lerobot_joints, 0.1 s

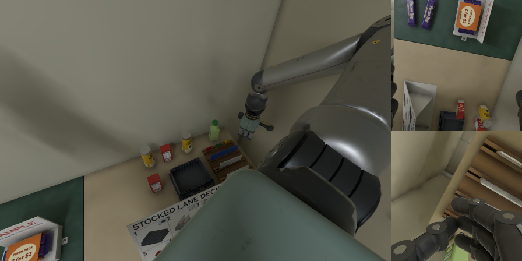R joints 12 109 -49 111 -51 -5 2, 300 -614 191, 2 -16 -99, -20 97 -16, 0, tips 0 -7 144, 23 3 145, 0 7 148, -23 3 146. L joints 144 29 -134 94 -76 45 -53, 540 241 517, 0 0 -100, 97 -26 0, 126, tips 0 76 145, 23 -74 147, 0 -74 147, -23 -74 147. Torso joints 923. Base. Head -46 47. Camera 109 -59 799, 47 -48 -74, -72 -70 0
{"right_j1.pos": 11.9, "right_j2.pos": 108.5, "right_j3.pos": -49.3, "right_j4.pos": 111.5, "right_j5.pos": -50.6, "right_j6.pos": -4.8, "right_j7.pos": 1.6, "right_grip.pos": 0, "right_thumb_x.pos": 0.0, "right_thumb_y.pos": -7.1, "right_thumb_z.pos": 144.2, "right_index_x.pos": 23.0, "right_index_y.pos": 3.0, "right_index_z.pos": 145.4, "right_middle_x.pos": 0.0, "right_middle_y.pos": 7.2, "right_middle_z.pos": 147.6, "right_ring_x.pos": -23.0, "right_ring_y.pos": 3.2, "right_ring_z.pos": 145.8, "left_j1.pos": 144.3, "left_j2.pos": 28.6, "left_j3.pos": -133.9, "left_j4.pos": 93.7, "left_j5.pos": -75.9, "left_j6.pos": 44.9, "left_j7.pos": -52.6, "left_grip.pos": 100, "left_thumb_x.pos": 0.0, "left_thumb_y.pos": 75.7, "left_thumb_z.pos": 144.9, "left_index_x.pos": 23.0, "left_index_y.pos": -74.0, "left_index_z.pos": 146.6, "left_middle_x.pos": 0.0, "left_middle_y.pos": -74.0, "left_middle_z.pos": 146.6, "left_ring_x.pos": -23.0, "left_ring_y.pos": -74.0, "left_ring_z.pos": 146.6, "t1.pos": 922.9, "forward.pos": 0.0, "left.pos": 0.0, "turn_left.pos": 0.0, "pan.pos": -45.7, "tilt.pos": 47.4}

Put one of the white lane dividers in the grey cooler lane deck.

{"right_j1.pos": 20.6, "right_j2.pos": 106.4, "right_j3.pos": -56.6, "right_j4.pos": 110.9, "right_j5.pos": -53.0, "right_j6.pos": -4.6, "right_j7.pos": -6.1, "right_grip.pos": 0, "right_thumb_x.pos": 0.0, "right_thumb_y.pos": -5.8, "right_thumb_z.pos": 143.8, "right_index_x.pos": 23.0, "right_index_y.pos": 3.3, "right_index_z.pos": 145.6, "right_middle_x.pos": 0.0, "right_middle_y.pos": 3.3, "right_middle_z.pos": 145.3, "right_ring_x.pos": -23.0, "right_ring_y.pos": 3.5, "right_ring_z.pos": 145.9, "left_j1.pos": 144.3, "left_j2.pos": 28.6, "left_j3.pos": -133.9, "left_j4.pos": 93.7, "left_j5.pos": -75.9, "left_j6.pos": 44.9, "left_j7.pos": -52.6, "left_grip.pos": 100, "left_thumb_x.pos": 0.0, "left_thumb_y.pos": 75.7, "left_thumb_z.pos": 144.9, "left_index_x.pos": 23.0, "left_index_y.pos": -74.0, "left_index_z.pos": 146.6, "left_middle_x.pos": 0.0, "left_middle_y.pos": -74.0, "left_middle_z.pos": 146.6, "left_ring_x.pos": -23.0, "left_ring_y.pos": -74.0, "left_ring_z.pos": 146.6, "t1.pos": 923.0, "forward.pos": -0.1, "left.pos": 0.0, "turn_left.pos": 0.0, "pan.pos": -45.7, "tilt.pos": 47.4}
